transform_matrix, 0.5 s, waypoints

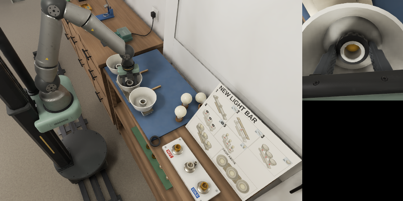R 441 -93 59, 0 0 -100, 97 -25 0, 53. Base. Camera 147 -887 953, 30 55 -78, 88 -47 1
matrix: 0.251 0.968 0.002 0.441 0.968 -0.251 -0.003 -0.093 -0.003 0.003 -1.000 0.059; gripper: 0.053
base: 0.000 0.000 0.000

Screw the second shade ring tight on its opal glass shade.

matrix: 0.806 0.591 -0.004 0.441 0.591 -0.806 -0.002 -0.092 -0.004 -0.001 -1.000 0.058; gripper: 0.063
